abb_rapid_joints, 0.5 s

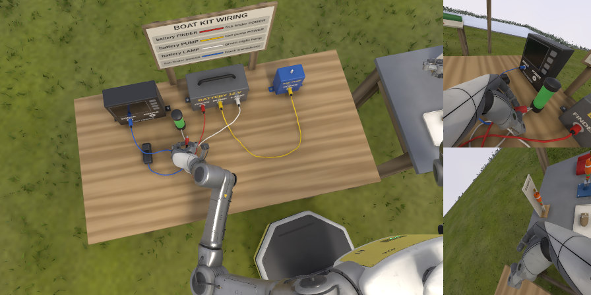R joints 20 31 12 135 22 -106 124, 597 -415 305, 80 45 -40, 22 -84 -50, 16, tips 16 28 122, 17 74 124, 7 47 80, -11 43 72. L joints 12 43 -20 109 5 -72 123, 664 416 80, 62 -32 -71, -32 -94 14, 2, tips 17 -36 121, 19 -60 123, 7 -49 68, -11 -47 60. Torso joints 796. Base. Camera 304 405 1257, 25 -9 -97, -33 -94 0
T_ROB_R: MoveAbsJ [20.0,31.2,12.3,134.8,21.8,-105.6,123.8], vmax, fine, tool0;
T_ROB_R: g_MoveTo 16.3;
T_ROB_R: Set_thumb [16.0,27.9,121.9];
T_ROB_R: Set_index [17.4,73.9,123.6];
T_ROB_R: Set_middle [6.5,47.0,79.7];
T_ROB_R: Set_ring [-11.0,43.2,71.5];
T_ROB_L: MoveAbsJ [11.9,42.6,-19.7,108.6,4.8,-72.4,122.6], vmax, fine, tool0;
T_ROB_L: g_MoveTo 1.9;
T_ROB_L: Set_thumb [17.4,-36.3,121.0];
T_ROB_L: Set_index [19.3,-59.8,122.5];
T_ROB_L: Set_middle [6.9,-48.9,67.6];
T_ROB_L: Set_ring [-10.9,-46.7,59.7];
Set_torso [796.2];
Set_base [0.0,0.0,0.0];

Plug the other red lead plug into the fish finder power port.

T_ROB_R: MoveAbsJ [20.1,31.3,12.4,134.9,21.8,-105.6,123.8], vmax, fine, tool0;
T_ROB_R: g_MoveTo 16.2;
T_ROB_R: Set_thumb [15.6,28.1,121.9];
T_ROB_R: Set_index [17.8,73.9,122.9];
T_ROB_R: Set_middle [6.5,47.1,79.9];
T_ROB_R: Set_ring [-11.0,43.3,70.8];
T_ROB_L: MoveAbsJ [25.4,41.7,-18.3,84.7,9.4,-72.9,121.9], vmax, fine, tool0;
T_ROB_L: g_MoveTo 0.5;
T_ROB_L: Set_thumb [19.4,-64.3,108.0];
T_ROB_L: Set_index [25.2,-33.9,103.6];
T_ROB_L: Set_middle [6.9,-48.9,67.7];
T_ROB_L: Set_ring [-10.9,-47.1,59.6];
Set_base [0.1,0.0,0.0];
